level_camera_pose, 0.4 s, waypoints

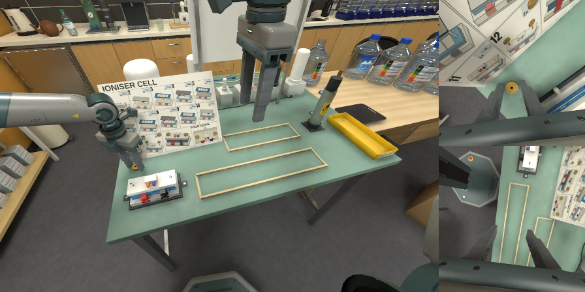R 75 216 344, 0 100 0, -27 0 96, 68. L -324 516 401, 0 100 0, 96 0 -27, 40. Base. Camera 1335, 0 71 70, 100 0 0
R519554336500600500473500596068 L419629350500600500596500473040 B500500500

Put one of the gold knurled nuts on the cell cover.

L419626350501600500597499476016
